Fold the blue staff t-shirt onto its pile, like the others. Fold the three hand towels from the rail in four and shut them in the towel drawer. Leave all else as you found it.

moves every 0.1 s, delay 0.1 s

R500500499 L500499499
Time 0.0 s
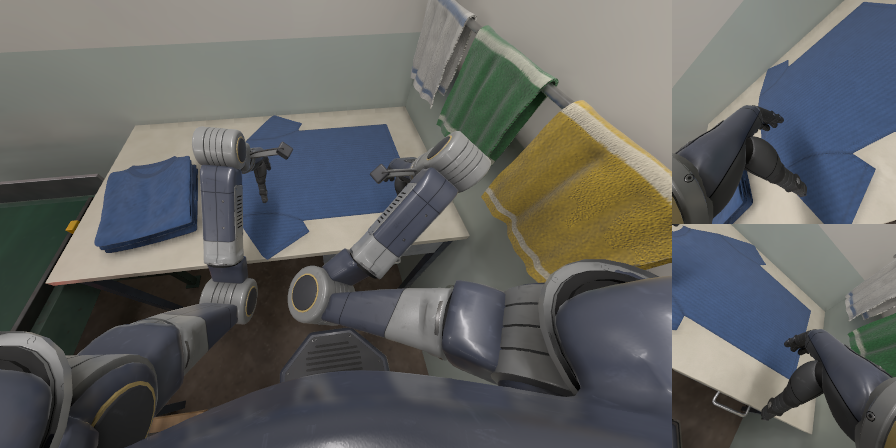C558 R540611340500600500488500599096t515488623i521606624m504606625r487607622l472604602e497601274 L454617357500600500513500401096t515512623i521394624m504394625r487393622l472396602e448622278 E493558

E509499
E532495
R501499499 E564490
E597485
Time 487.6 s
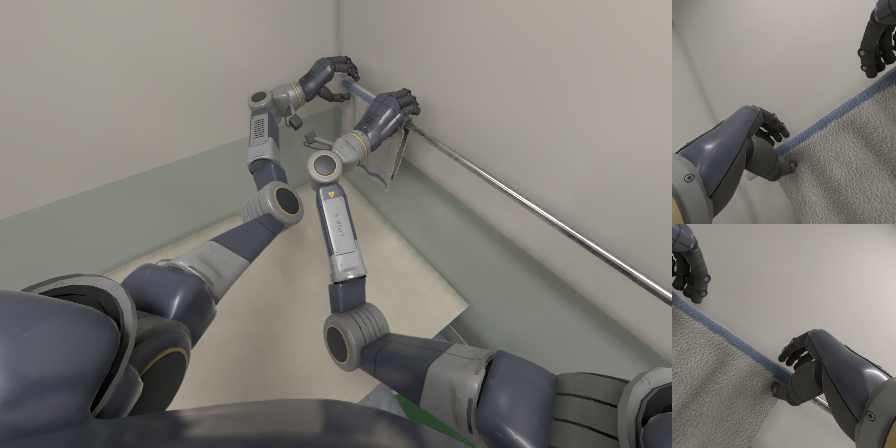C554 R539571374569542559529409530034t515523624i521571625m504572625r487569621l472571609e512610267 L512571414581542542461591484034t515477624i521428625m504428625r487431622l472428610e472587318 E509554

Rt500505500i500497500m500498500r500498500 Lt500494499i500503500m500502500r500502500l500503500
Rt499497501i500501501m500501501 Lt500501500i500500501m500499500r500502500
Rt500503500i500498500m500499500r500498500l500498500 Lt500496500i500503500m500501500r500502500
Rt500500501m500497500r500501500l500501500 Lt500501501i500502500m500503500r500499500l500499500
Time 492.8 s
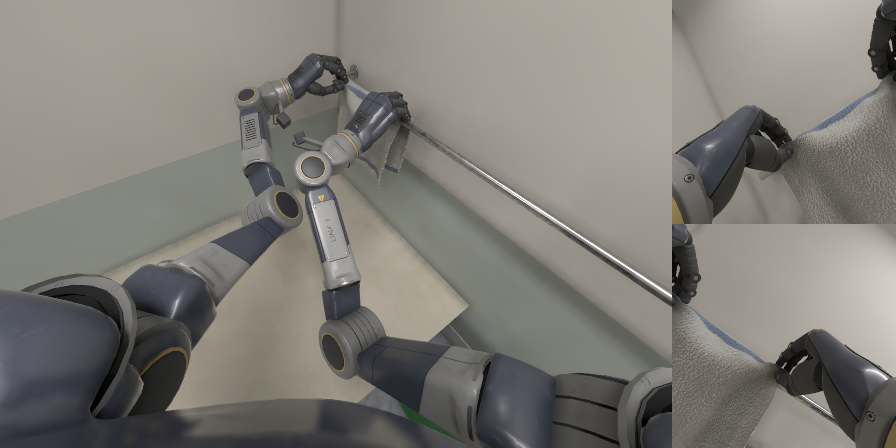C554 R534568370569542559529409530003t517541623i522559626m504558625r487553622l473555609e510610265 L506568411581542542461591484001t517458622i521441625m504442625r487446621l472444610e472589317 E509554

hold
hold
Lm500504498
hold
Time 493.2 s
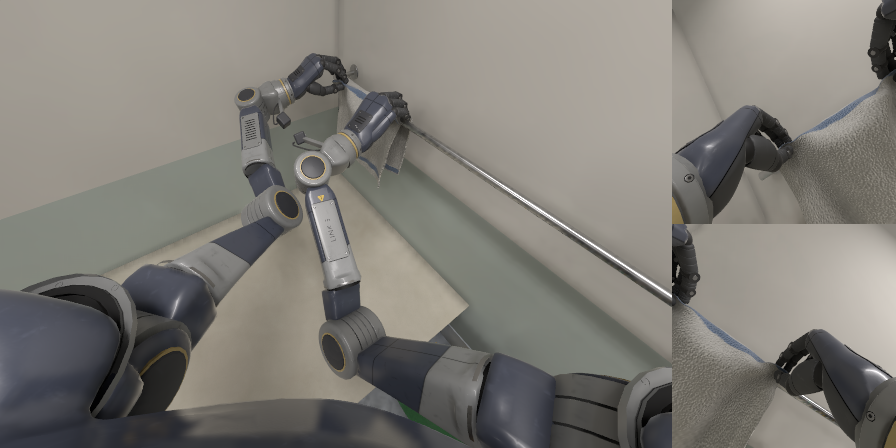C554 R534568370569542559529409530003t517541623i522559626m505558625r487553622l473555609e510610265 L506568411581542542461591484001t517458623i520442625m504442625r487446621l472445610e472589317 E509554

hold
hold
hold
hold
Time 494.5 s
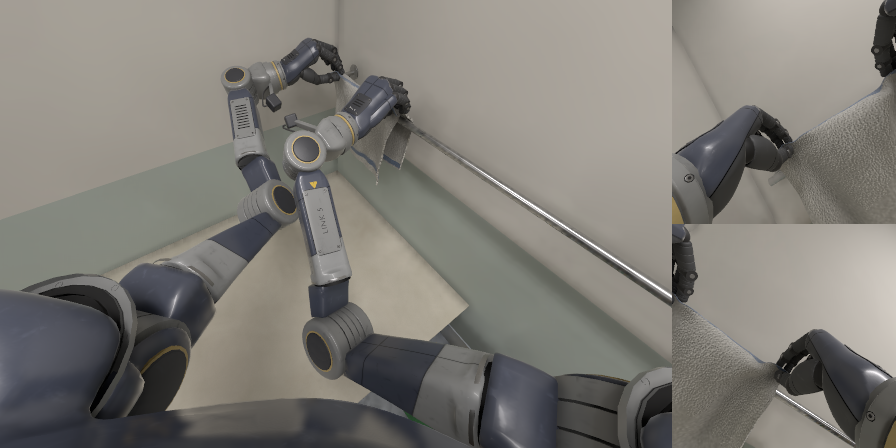C554 R530560367565551556537414536002t517541623i521559626m504557624r487552622l473555609e503602265 L502560409576551539453586479000t517458623i522442625m505443624r487447621l472445610e470585319 E509554

R496483493497500505500t502526487 L495484493497500505500
R496482492497500505500 L495481493497500505500t501476488
R495481492497500504500 L495480492497500505500
R495479491497500504500 L494479492497499504500
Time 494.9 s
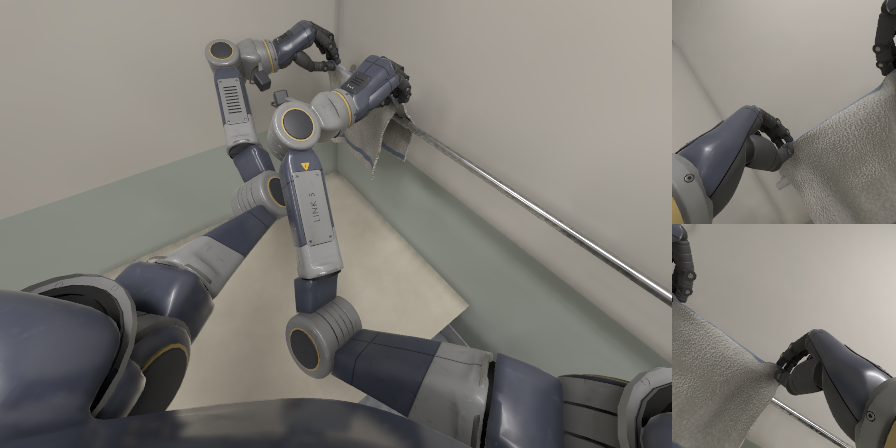C554 R528553364561559554543419540002t517541623i521559626m504557624r487552622l473554609e498594265 L500553406572559537447581475000t518458623i523443625m505444624r487448621l472446610e468581321 E509554

R496478491497499505500 L494479491497499504500
R497479491498499505500 L494478490497499505500
R497480490498499504500e490478500 L494479490497499505500
R496482490497499504500 L494481490497499504500m500506498e498485504
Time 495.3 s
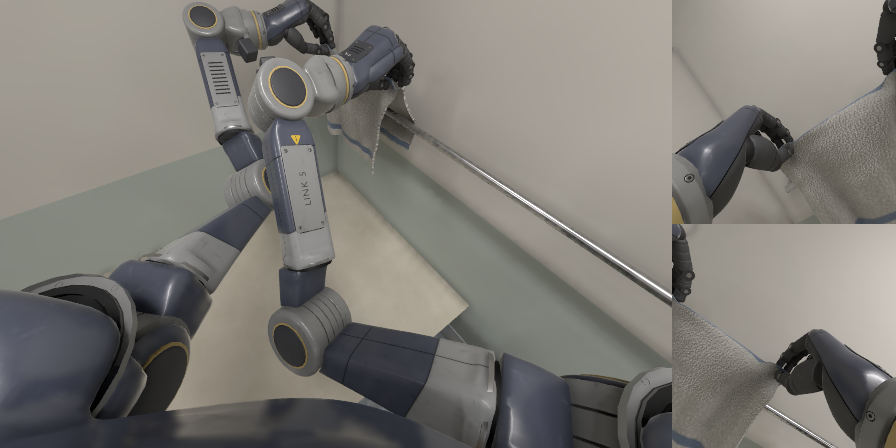C554 R526544361556565552548424544002t517541624i521559626m504557624r487552622l473554609e493585265 L496544403567565535442576470000t518458623i523443625m505444624r487448621l472446610e467576323 E509554

R496484491497499504500 L494484490497499504500
R496487491497499504500 L494487490497499504500l500501500
R496490491497499504500i499481493 L493490491497499504500t501475488
R496492491497498504500 L494492490497499504500
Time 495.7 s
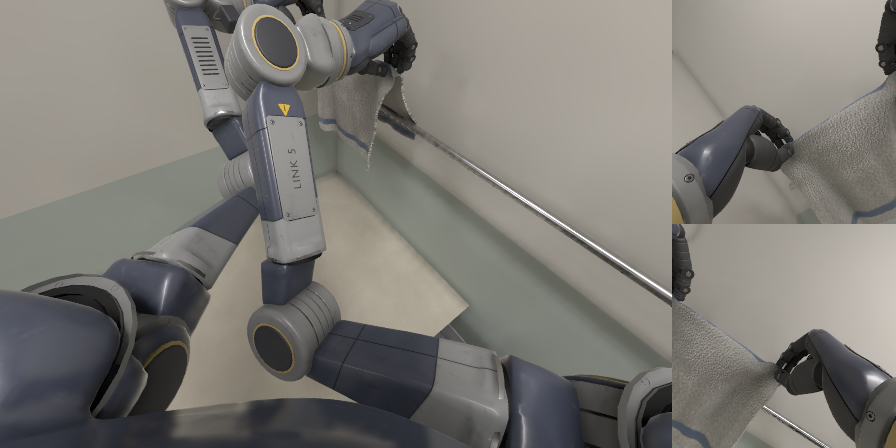C554 R523539357551571549552429548002t517541624i520559626m504557624r487552622l473554609e490577264 L493539399563571532438571466000t518458623i523443625m504444624r487448621l472446610e466571324 E509554

R496494492497498504500r500499500 L493493489498498504500
R496495492497497505500m500493498 L492494488498497505500r500501500
R496495491497497505500l500499500 L491494488497497505500m500506497
R497495491497497504500 L491495488496496504500
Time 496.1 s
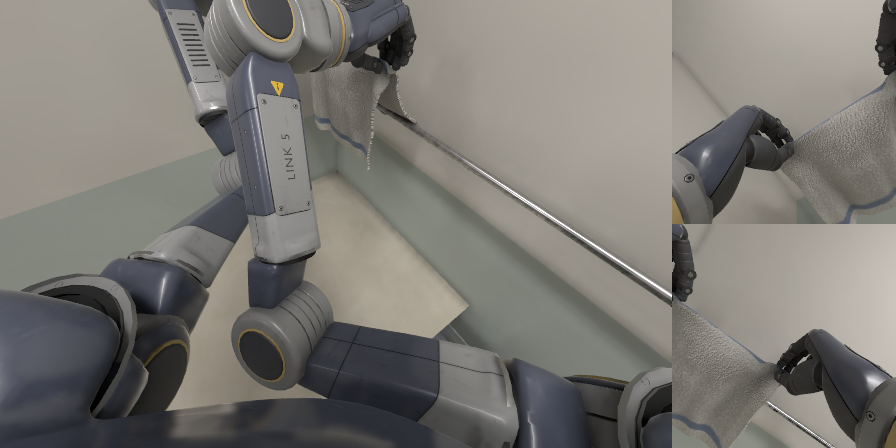C554 R520537354544576548554435554002t516541624i519559626m504556624r487551622l473554609e488572262 L489536395556576532435565460000t518458623i523443625m504444624r487449621l472447610e464570324 E509554

R497495493497496503500i501481492 L491495488497496503500
R498496493497495504500t502528486 L491496488497496504500
R498497493497495504500 L491496488497495504500
R498497493497495503500t501528487m501493497 L492496487497495503500
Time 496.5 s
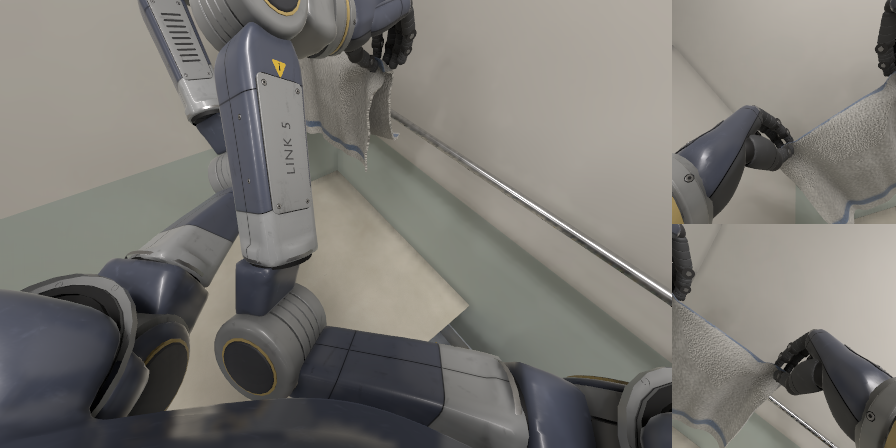C554 R518535352536581547553441560002t518540624i524558626m504557625r487551621l473553609e487568259 L484535390550581532435559452000t518458623i523443625m504444624r487449621l472447610e463569324 E509554

R499497494498495503500i496482493e497490494 L492497487497495503500
R500497495498495503500e497490493 L493498487498495503500
R500498495498494502500 L494499488498495503500
R501500495498494502500t502528486i499481492r500499500 L494500488498495502500
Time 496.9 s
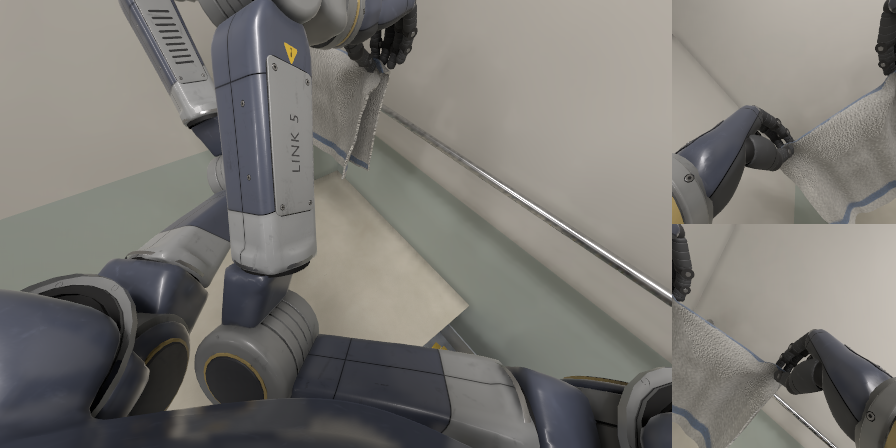C554 R517535350529584547550445567002t517541624i520559626m504556625r487551621l473553609e485564256 L480535385544584532437555445000t518458623i523443625m504444624r487449621l472447610e463570324 E509554

R502501495498495502500i500480492e500500500 L494501488497494502500
R502502496498494502500e501502503 L495502488497494502500
R503504497498494502500e501502503 L495503488498494502500
R503505497498493502500i496481492 L495505487498493502500
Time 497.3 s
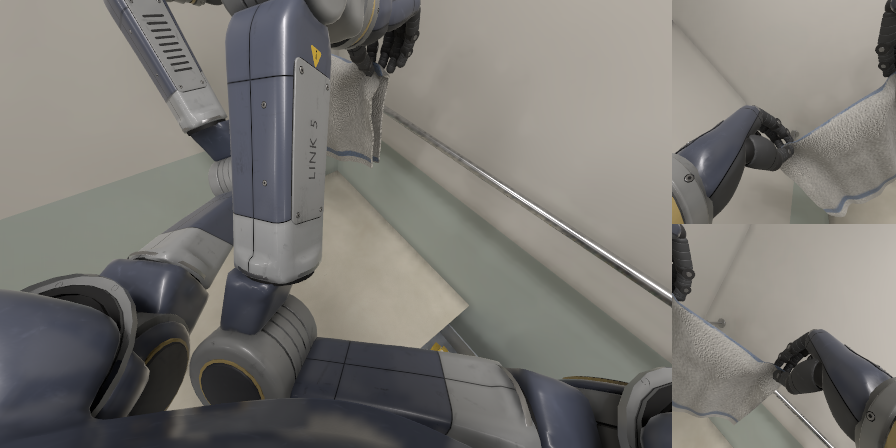C554 R517536349522586546546449573002t519540624i524558626m504556625r487551621l473553609e485564256 L477536381539586533441551437000t518458623i523443625m504444624r487449621l472447610e463573324 E509554

R503506497498493502500 L495506486498493502500
R503507497498493501500 L496507486498493501500
R503509497498492501500e500503499 L496508486498492501500
R503510498498492501500e501506502 L496510486498492502500
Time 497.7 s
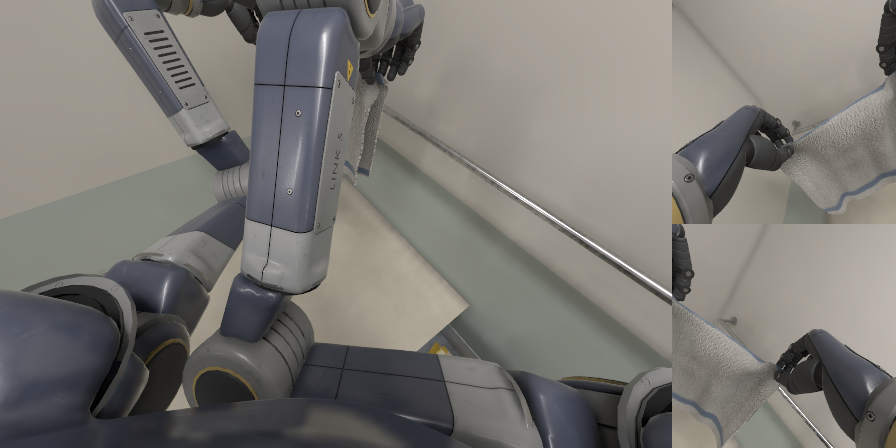C554 R518540349515588545537452580002t517540624i520558626m504556625r487550621l473553609e485565254 L474540375533588535448548429000t517458623i523443625m504444624r487449621l472447610e463577323 E509554

R504511499498492501500e501506503 L496511485498492502500
R505512499499491501500e501503502 L497512485498492501500
R505512500499491501500 L498512485499492501500
R505513500499491501500 L498513485499491501500
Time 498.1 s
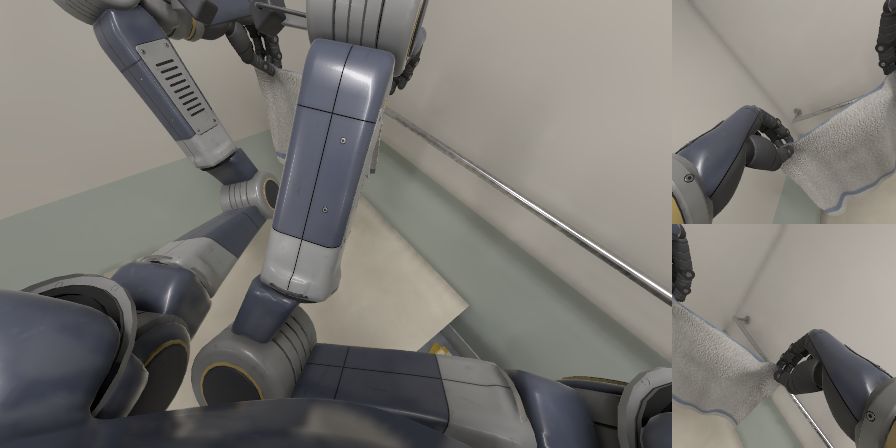C554 R519546349508589545527455585002t517540624i520558626m504556625r487550621l473553609e485566254 L472546369527589537457545422000t517458623i523443625m504444624r487449621l472447610e464584321 E509554

R504514500499491501500 L498514485499491500500
R504512500499492500500 L499512487499492500500e495515495
R504510500499494500500 L500509490499494501500e490513496
R503506500500496500500 L500506493499496501500e492509497
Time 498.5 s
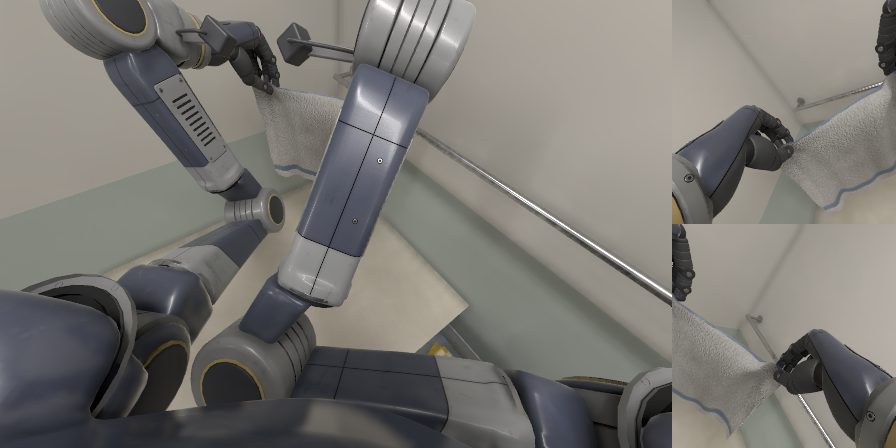C554 R520551350502590544517456588002t517540624i520558626m504556624r487550621l473553609e485566254 L471551364522590538466544417000t517458623i523443625m504444624r487449621l472447610e462590319 E509554

R502503500500497500500 L500503495500497500500e496506498
R502502499 Le498503499
R502500498
L502499498
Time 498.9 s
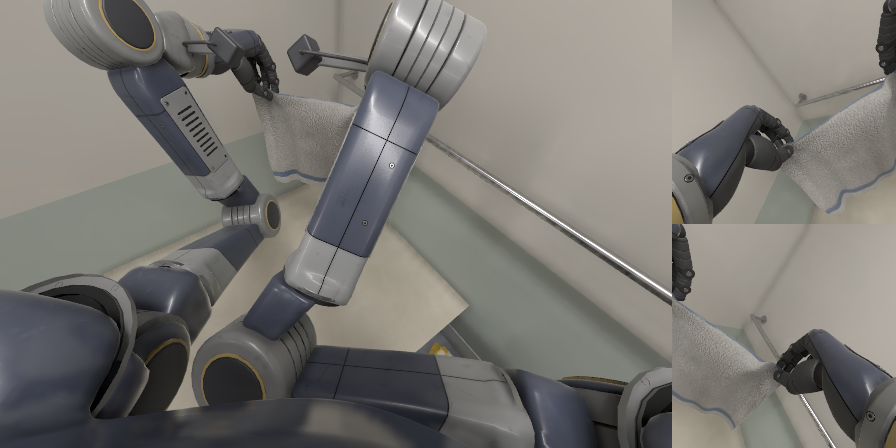C554 R520552350501590544514456589002t517540624i520558626m504555624r487550621l473553609e485566254 L470552364521590539469544416000t517458623i523443625m504444624r487449621l472447610e461592318 E509554

hold
hold
hold
hold
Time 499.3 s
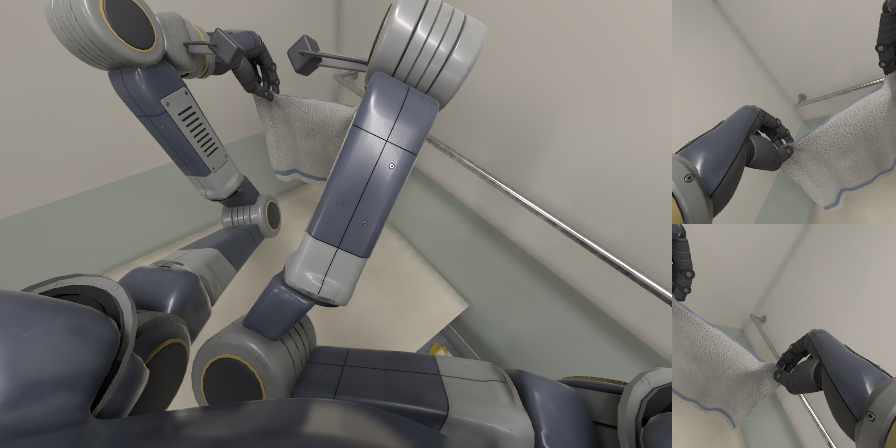C554 R520552350501590544514456589002t517540624i520558626m504555624r487550621l473553609e485566254 L471552363521590539468544416000t517458623i523443625m504444624r487449621l472447610e461592318 E509554

hold
hold
hold
hold
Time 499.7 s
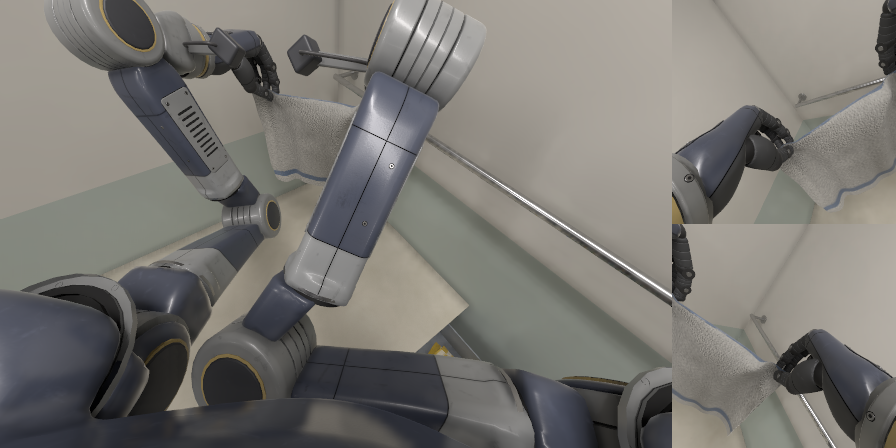C554 R520552350501590544514456589002t517540624i520558626m504555624r487550621l473553609e485566254 L471552363521590539468544416000t517458623i523443625m504444624r487449621l472447610e462592318 E509554

hold
hold
hold
hold
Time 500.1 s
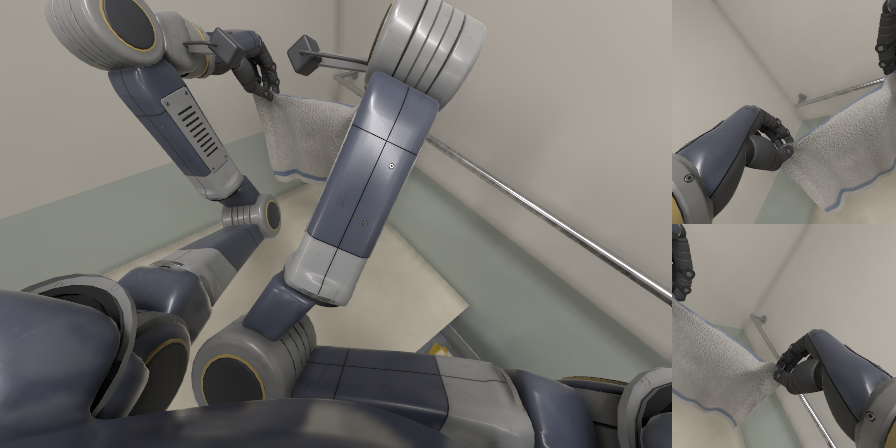C554 R520552350501590544514456589002t517540624i520558626m504555624r487550621l473553609e485566254 L471552363521590539468544416000t517458623i523443625m504444624r487449621l472447610e462592318 E509554

hold
hold
hold
hold
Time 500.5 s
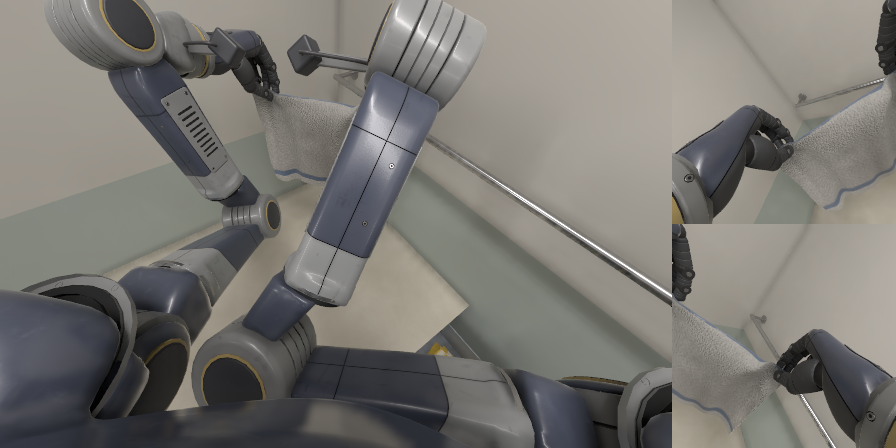C554 R520552350501590544514456589002t517540624i520558626m504555624r487550621l473553609e485566254 L471552363521590539468544416000t517458623i523443625m504444624r487449621l472447610e462592318 E509554

hold
hold
hold
hold
hold
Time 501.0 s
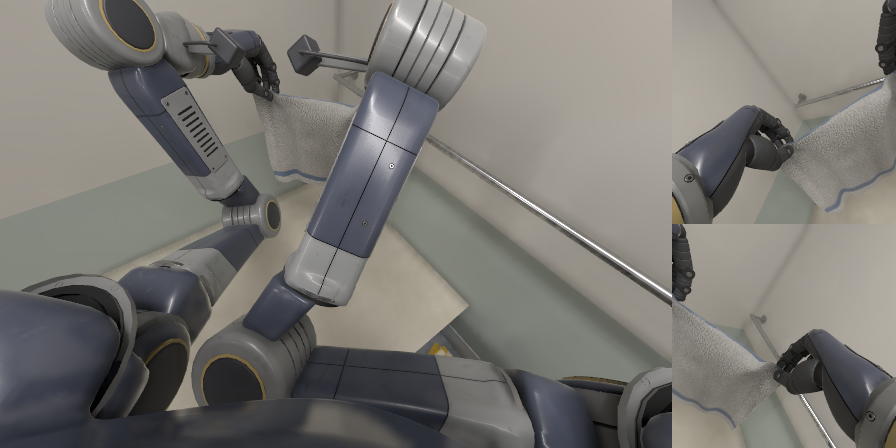C554 R520552350501590544514456589002t517540624i520558626m504555624r487550621l473553609e485566254 L471552363521590539468544416000t517458623i523443625m504444624r487449621l472447610e462592318 E509554

hold
hold
hold
hold
hold
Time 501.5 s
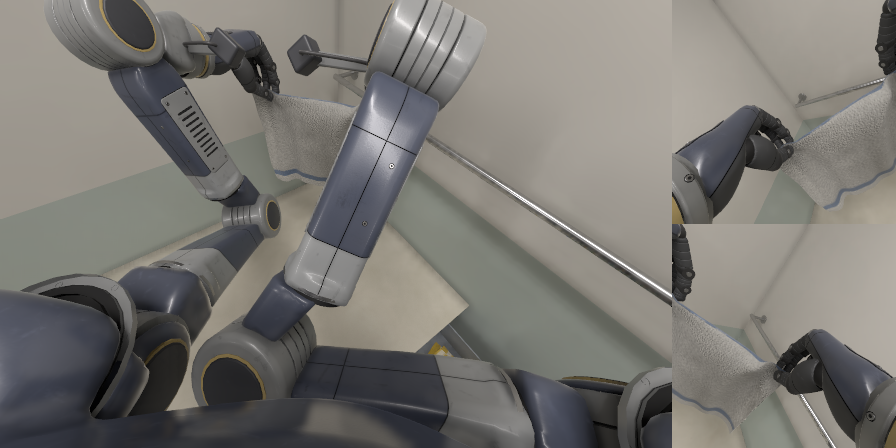C554 R520552350501590544514456589002t517540624i520558626m504555624r487550621l473553609e485566254 L471552363521590539468544416000t517458623i523443625m504444624r487449621l472447610e462592318 E509554

hold
hold
hold
hold
hold
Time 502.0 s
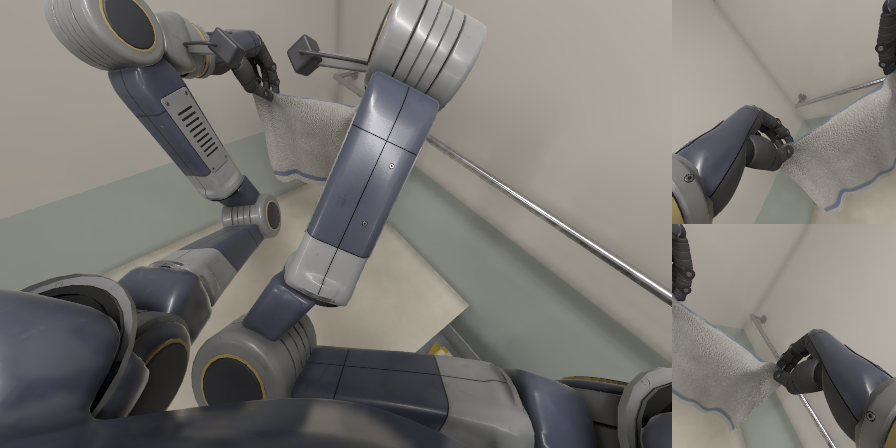C554 R520552350501590544514456589002t517540624i520558626m504555624r487550621l473553609e485566254 L471552363521590539468544416000t517458623i523443625m504444624r487449621l472447610e462592318 E509554

hold
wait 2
B493500498
B480501494
B465502489
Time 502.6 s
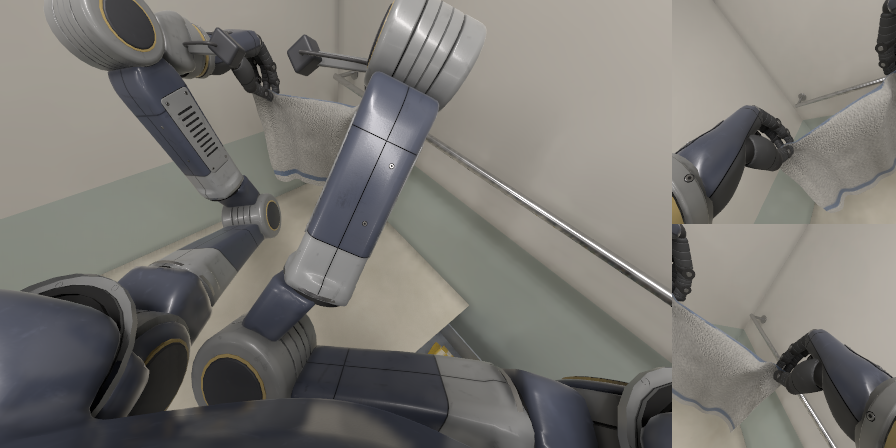C555 R520553350501590544515457589002t517540624i520558626m504555624r487550621l473553609e485566251 L471553363521590538468543416000t517458623i523443625m504444624r487449621l472447610e461592315 E509554

B453502485
B446502483
B446503483
B452503484
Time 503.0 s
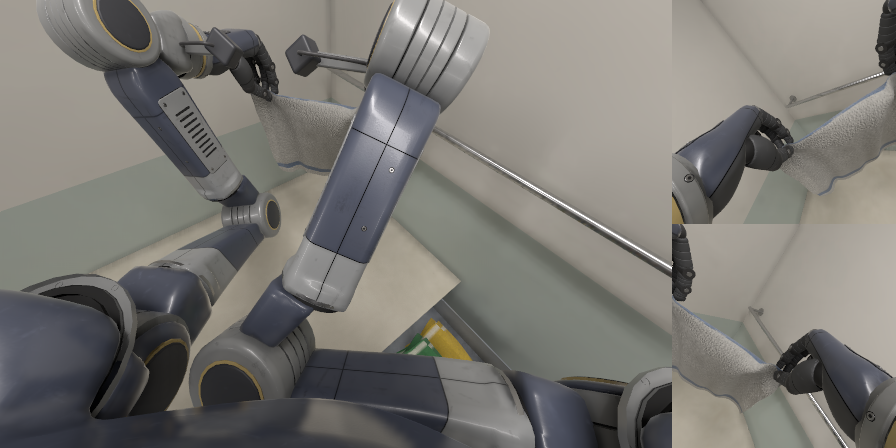C554 R520552349501590544514456589002t517540624i520558626m504555624r487550621l473553609e484566251 L470551362521589539469544416000t517458623i523443625m504444624r487449621l472447610e461592316 E509554

B463502488
B478501493
hold
hold
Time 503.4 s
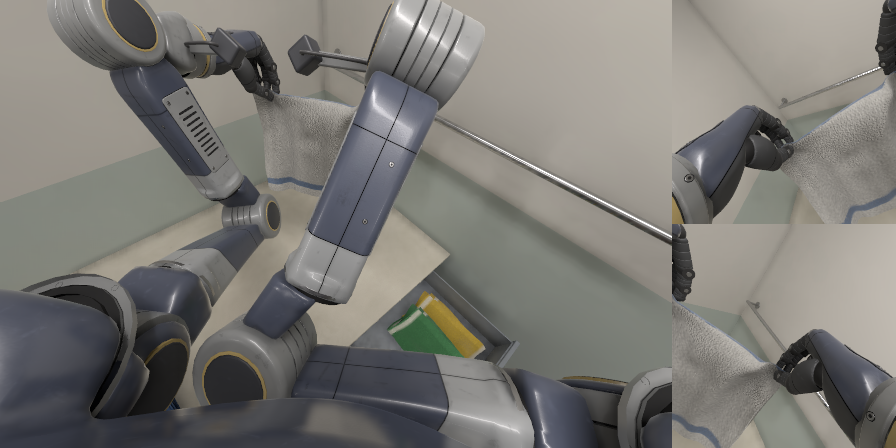C554 R520552351501590545514456589002t517540624i520558626m504555624r487550621l473553609e486566257 L471552364521589539469544416000t517458623i523443625m504444624r487449621l472447610e462592320 E509554

L502501504
hold
hold
hold
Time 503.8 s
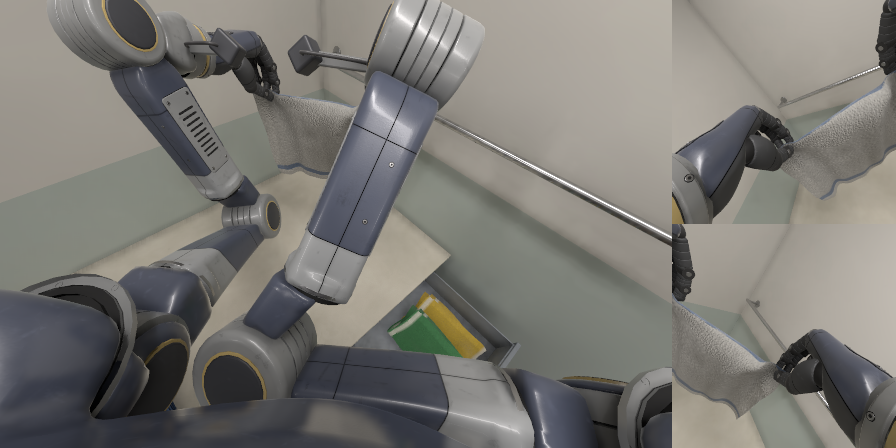C554 R520553350501590544515457589002t517540624i520558626m504555624r487550621l473553609e485566253 L471553364521590538468543416000t517458623i523443625m504444624r487449621l472447610e461592316 E509554

hold
hold
hold
R501500500
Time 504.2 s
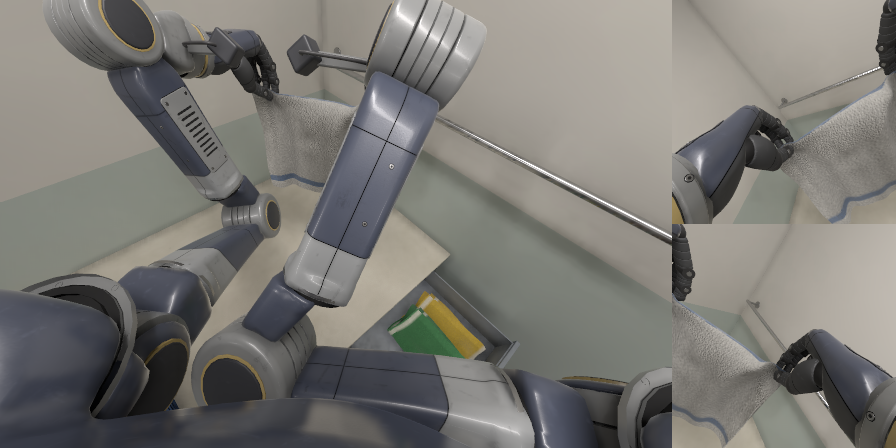C554 R520552350501590544514456589002t517540624i520558626m504555624r487550621l473553609e485566255 L471552364521590539469544416000t517458623i523443625m504444624r487449621l472447610e462592318 E509554

hold
L501498496
hold
hold
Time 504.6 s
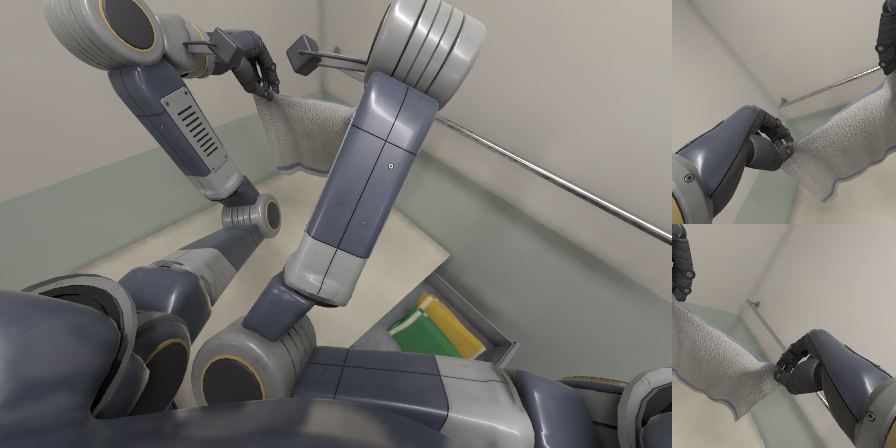C554 R520552350501590544514456589002t517540624i520558626m504555624r487550621l473553609e485566254 L471552363521590539469544416000t517458623i523443625m504444624r487449621l472447610e461592318 E509554

hold
hold
hold
hold
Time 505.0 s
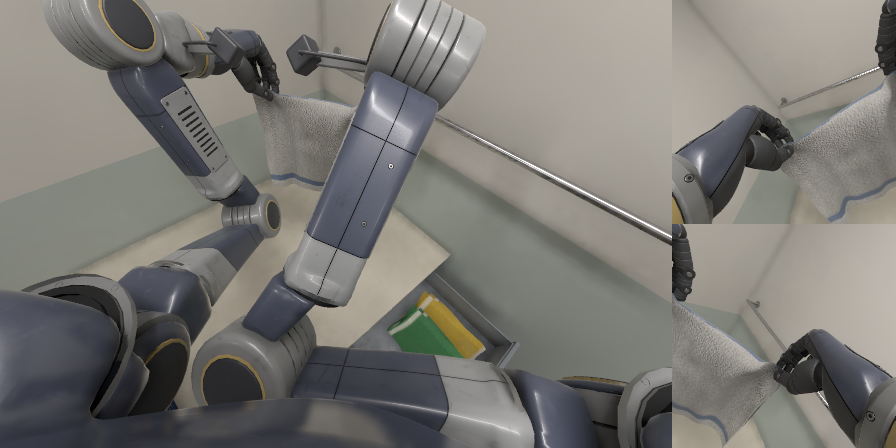C554 R520552350501590544514456589002t517540624i520558626m504555624r487550621l473553609e485566254 L471552363521590539468544416000t517458623i523443625m504444624r487449621l472447610e461592318 E509554

hold
hold
hold
hold
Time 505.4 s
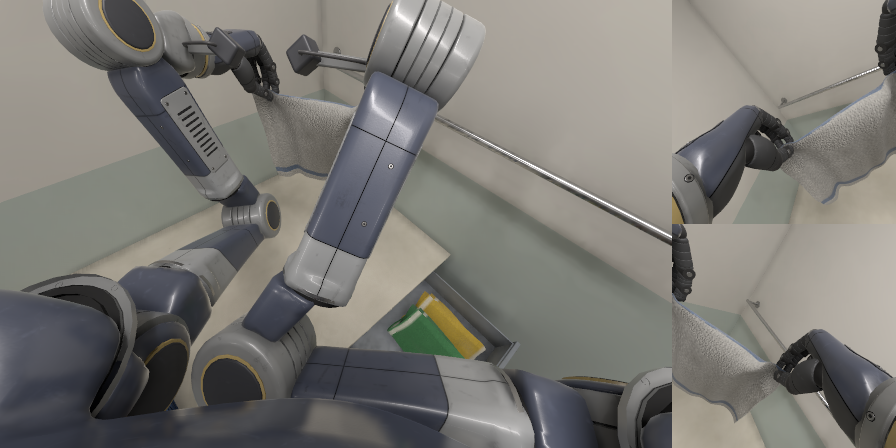C554 R520552350501590544514456589002t517540624i520558626m504555624r487550621l473553609e485566254 L471552363521590539468544416000t517458623i523443625m504444624r487449621l472447610e462592318 E509554

hold
hold
hold
hold
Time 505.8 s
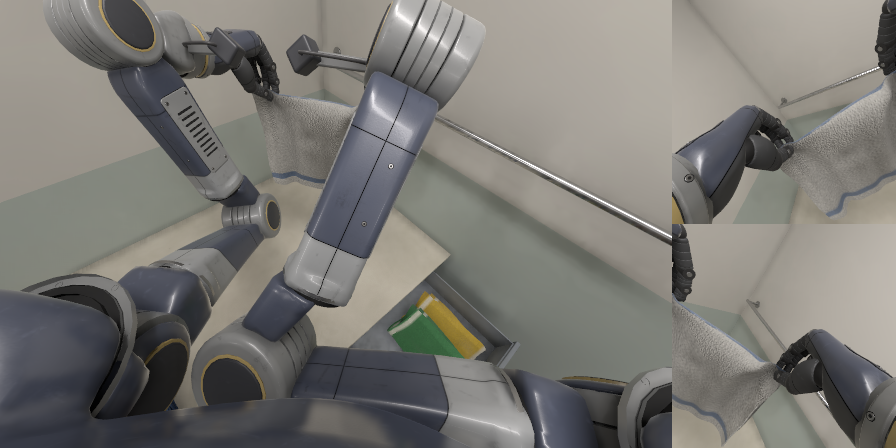C554 R520552350501590544514456589002t517540624i520558626m504555624r487550621l473553609e485566254 L471552363521590539468544416000t517458623i523443625m504444624r487449621l472447610e461592318 E509554

hold
hold
hold
hold
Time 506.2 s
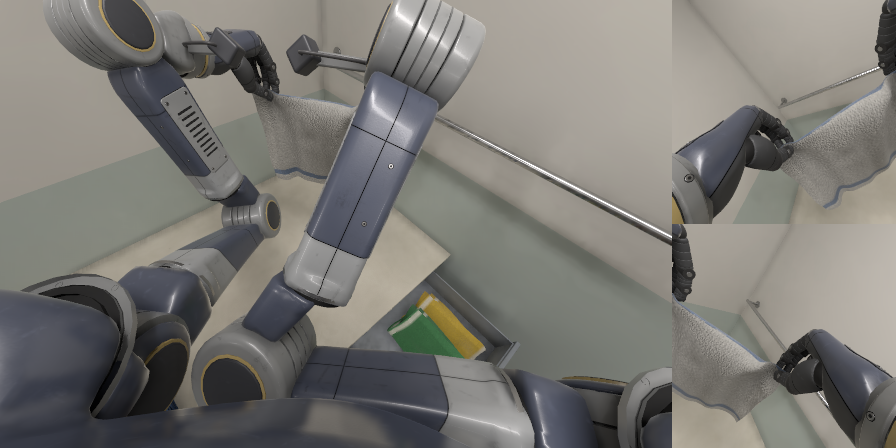C554 R520552350501590544514456589002t517540624i520558626m504555624r487550621l473553609e485566254 L471552363521590539468544416000t517458623i523443625m504444624r487449621l472447610e461592318 E509554

hold
hold
hold
hold
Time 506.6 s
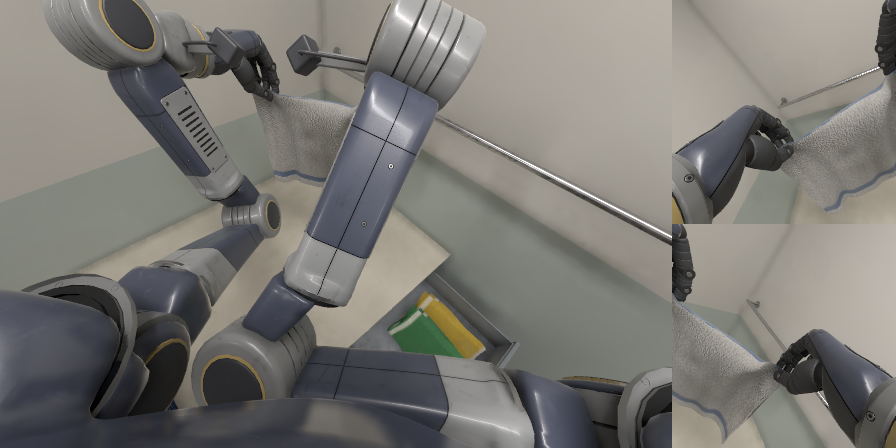C554 R520552350501590544514456589002t517540624i520558626m504555624r487550621l473553609e485566254 L471552363521590539468544416000t517458623i523443625m504444624r487449621l472447610e461592318 E509554

hold
hold
hold
hold
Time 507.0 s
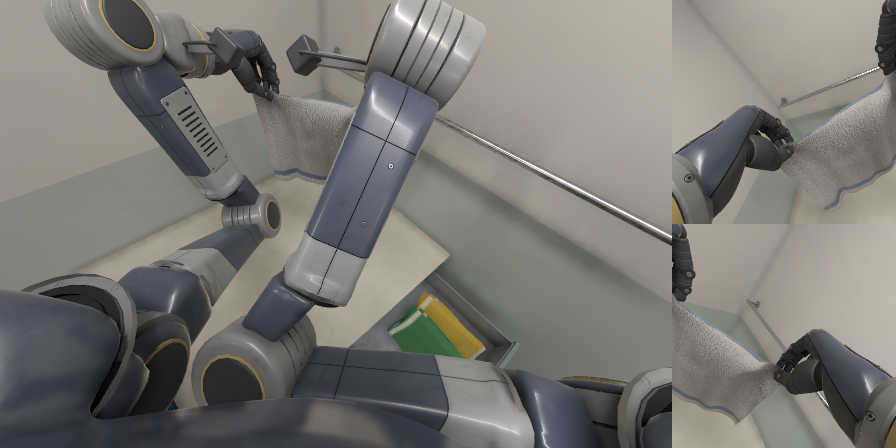C554 R520552350501590544514456589002t517540624i520558626m504555624r487550621l473553609e485566254 L471552363521590539468544416000t517458623i523443625m504444624r487449621l472447610e461592318 E509554

hold
hold
hold
hold
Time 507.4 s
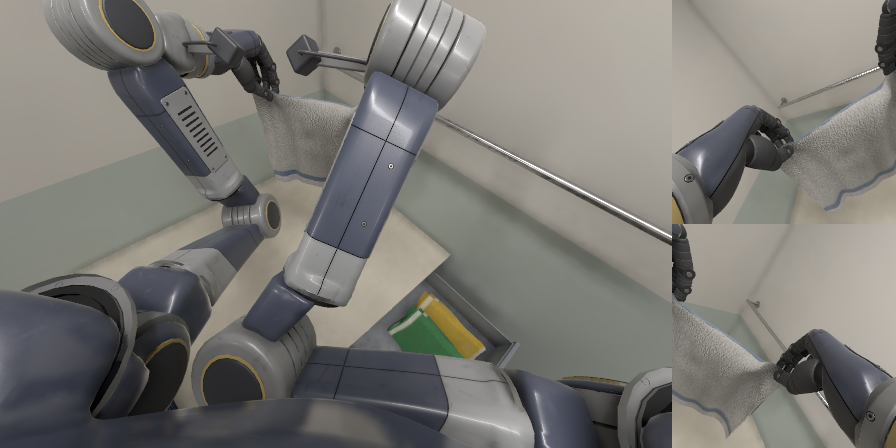C554 R520552350501590544514456589002t517540624i520558626m504555624r487550621l473553609e485566254 L471552363521590539468544416000t517458623i523443625m504444624r487449621l472447610e461592318 E509554

hold
hold
hold
hold
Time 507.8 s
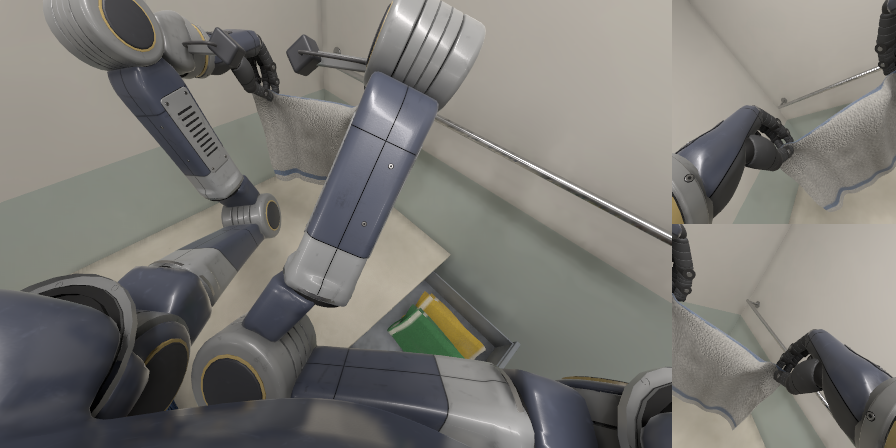C554 R520552350501590544514456589002t517540624i520558626m504555624r487550621l473553609e485566254 L471552363521590539468544416000t517458623i523443625m504444624r487449621l472447610e461592318 E509554

hold
hold
hold
hold
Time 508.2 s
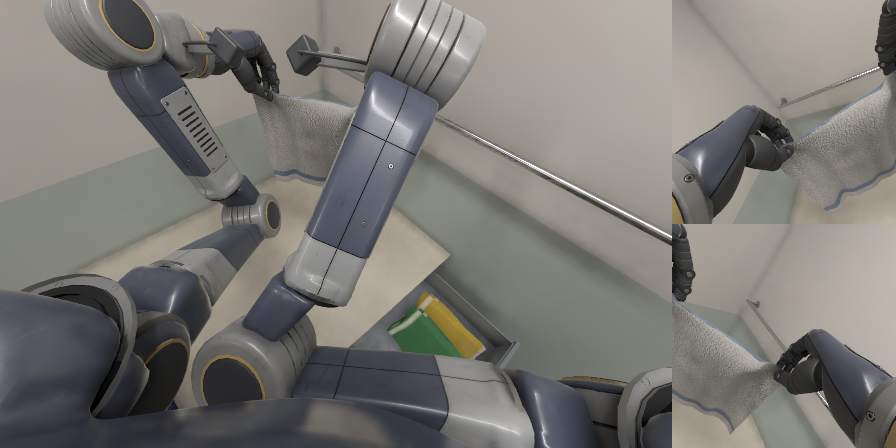C554 R520552350501590544514456589002t517540624i520558626m504555624r487550621l473553609e485566254 L471552363521590539468544416000t517458623i523443625m504444624r487449621l472447610e461592318 E509554

hold
hold
hold
hold
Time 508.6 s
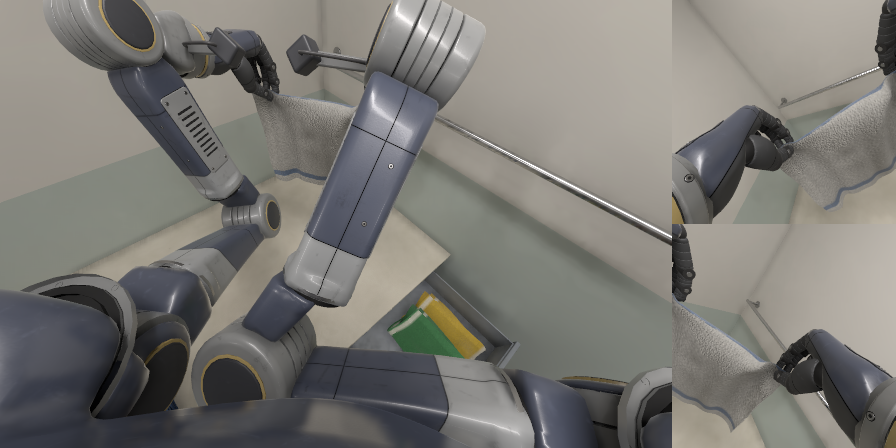C554 R520552350501590544514456589002t517540624i520558626m504555624r487550621l473553609e485566254 L471552363521590539468544416000t517458623i523443625m504444624r487449621l472447610e461592318 E509554

hold
R500501501500499500500 L499500499500499500500
R499502505500497500500 L497502500500497500500
R496505511499494500500 L493505501499494500500
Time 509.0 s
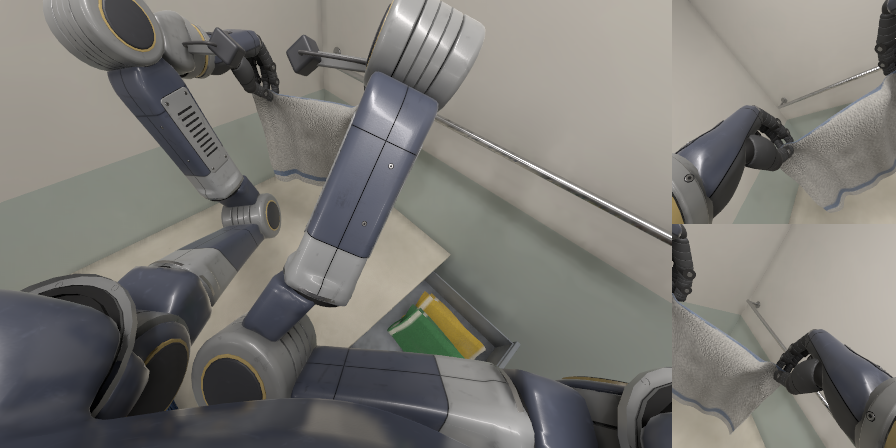C554 R520553351501590544513456589002t517540624i520558626m504555624r487550621l473553609e485566255 L470552364521590539470544415000t517458623i523443625m504444624r487449621l472447610e461593318 E509554

R494508516499492501500 L490508502499492501500
R491512522499489501500 L487512503499489501500
R489514526498487500500 L485515503498487500500
R488515527498487500500e507494520 L486515503498487500500
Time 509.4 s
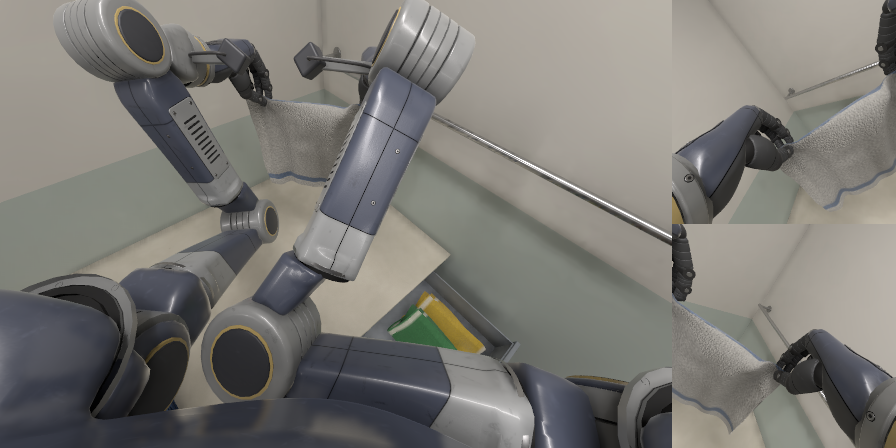C554 R516557360494591541501458591002t518540624i520558626m504555624r487550621l473553609e487564262 L464557365515591540482542411000t517458623i523443625m504444624r487449621l472447610e459597315 E509554

R488516526499487501500e509495521 L487515502498487501500
R488516525499487501500e509497520 L489515500498487501500
R489516523499487500500 L490515500499487500500
R489516521499488500500 L492516500499488500500
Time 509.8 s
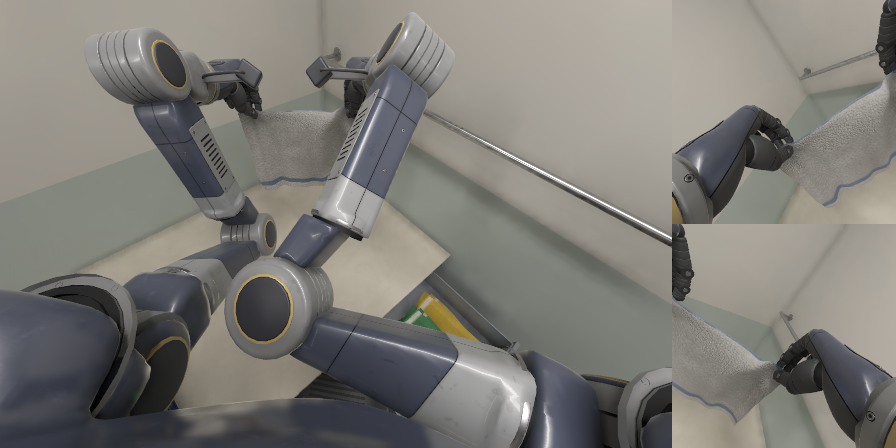C554 R509565371486592537483461591001t518540624i520558626m504555624r487550621l473553609e491563271 L458564366506592539500539408000t517458623i523443625m504444624r487449621l472447610e458603311 E509554

R489515521499488500500 L493516500499488500500
R490516520499488500500 L494516499498488500500
R491517518499489500500 L495516498499489500500
R491516516500490500500 L496516498499490500500
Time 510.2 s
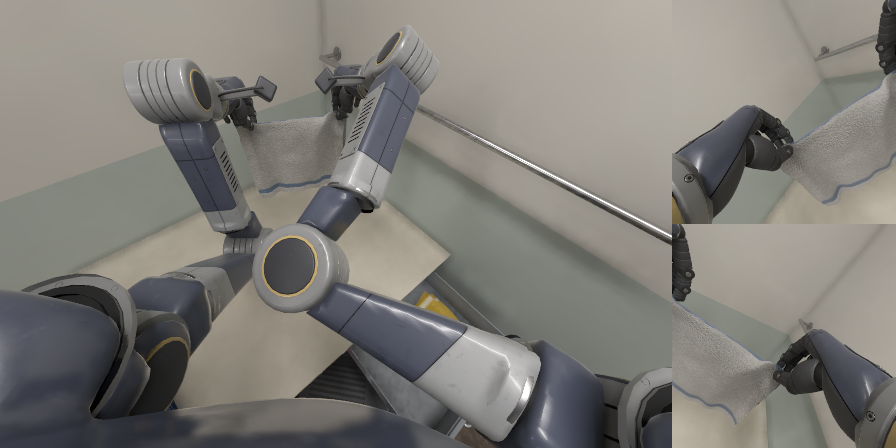C554 R504572381480593531466463587001t518540624i520558626m504555624r487550621l473553609e497563279 L454572367500593538517537409000t517457623i523443625m504444624r487449621l472447610e459609306 E509554

R491516514500491500500 L496516498499490500500
R491516513500491500500 L497516498499491500500
R491517513499491500500e513500514 L498516497499491500500
R493517512499492500500 L499516497499492500500
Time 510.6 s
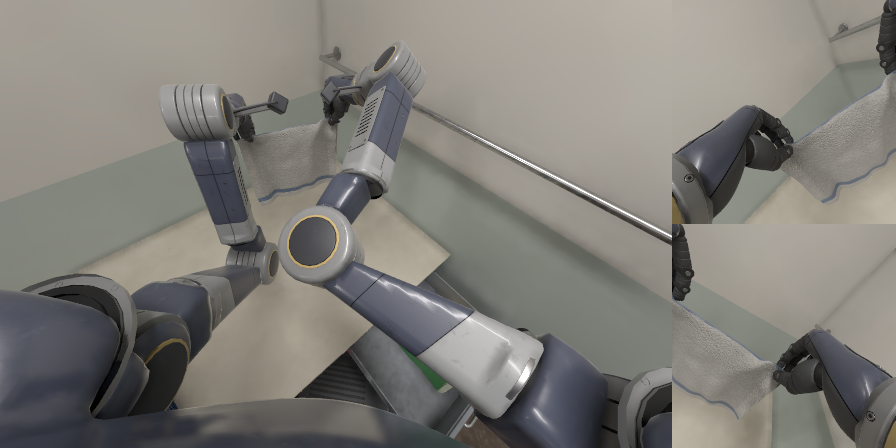C554 R499580388476593527454464581001t519540624i520558626m504555624r487550621l473553609e502564286 L452580366495593536530536412000t516457623i523443625m504444624r487449621l472447610e459615301 E509554

R494516510500492500500 L499517497499492500500
R494516508500493500500 L500517497500493500500
R494516508500494500500 L500517498500493500500
R495517507500494500500 L500517497500494500500
